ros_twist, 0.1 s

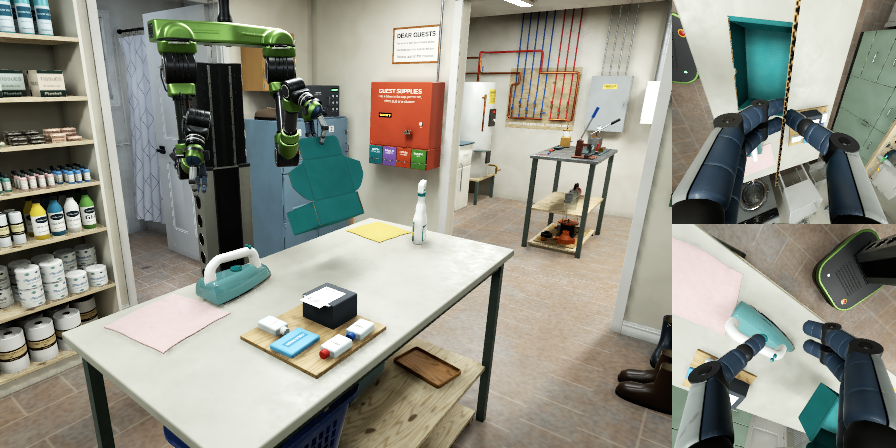R 461 -320 325, 0 0 -100, -82 57 0, 40, tips 0 -29 146, 12 28 146, -12 28 146. L 532 125 464, 35 5 -94, 92 18 35, 0, tips 0 8 144, 12 -6 146, -12 -6 146. Base. Camera 1943 -832 671, -77 56 -29, 59 81 0

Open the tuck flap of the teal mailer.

right_twist: {linear: {x: 0.000, y: 0.000, z: 0.000}, angular: {x: 0.00, y: 0.00, z: 0.00}}
right_gripper: {position: 0.040}
right_thumb: {thumb_x: 0.000, thumb_y: 0.000, thumb_z: 0.000}
right_index: {index_x: 0.000, index_y: 0.000, index_z: 0.000}
right_middle: {middle_x: 0.000, middle_y: 0.000, middle_z: 0.000}
left_twist: {linear: {x: -0.025, y: -0.163, z: 0.079}, angular: {x: -0.04, y: -0.03, z: -0.27}}
left_gripper: {position: 0.000}
left_thumb: {thumb_x: 0.000, thumb_y: 0.000, thumb_z: 0.000}
left_index: {index_x: 0.000, index_y: 0.000, index_z: 0.000}
left_middle: {middle_x: 0.000, middle_y: 0.000, middle_z: 0.000}
cmd_vel: {linear: {x: 0.000, y: 0.000}, angular: {z: 0.00}}
